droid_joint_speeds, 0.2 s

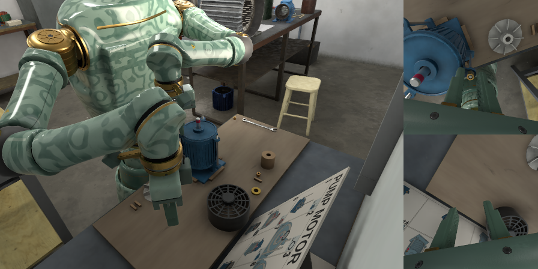R joints 76 45 -54 91 126 -139 41, 539 -302 153, -1 0 -100, -76 65 1, 39. L joints 89 -9 -78 91 127 -131 -70, 372 -119 166, 0 1 -100, -57 -82 0, 20. Torso joints 283. Base. Camera 802 -494 553, -54 60 -58, 77 64 -5

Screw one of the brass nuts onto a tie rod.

[0.00, 0.00, 0.00, 0.00, 0.00, 0.00, 0.00, 0.65, 0.19, 0.02, 0.04, -0.01, 0.19, 0.01, 0.07, 0.81, 0.000, 0.000, 0.000, 0.00]
